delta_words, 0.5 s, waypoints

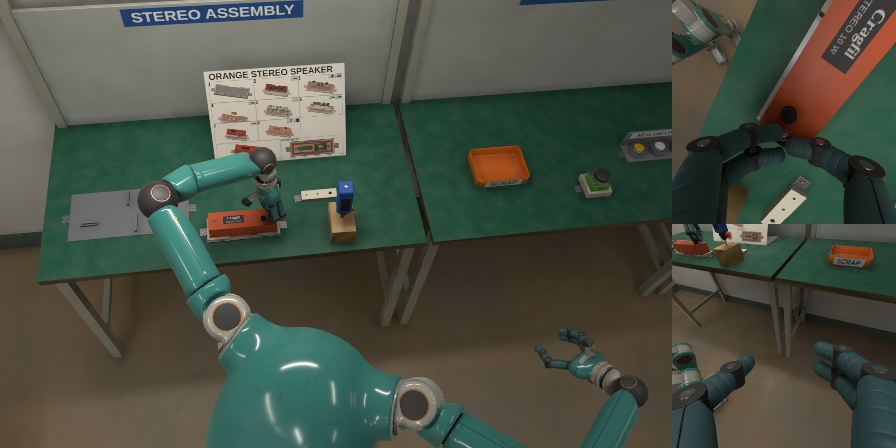R 629 1463 541, -42 58 69, 85 0 52, 62, tips 0 -40 145, 12 39 147, -12 39 147. L -112 1526 944, 6 100 -8, -60 10 79, 1, tips 0 10 129, 12 -9 132, -12 -6 130. Base. Camera 1591, 4 86 51, 100 -5 0

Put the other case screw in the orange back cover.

R right 0 open 1t500500500i500500500m500500500 L down 2 close 1t500498499i500504498m500500500 B500500500
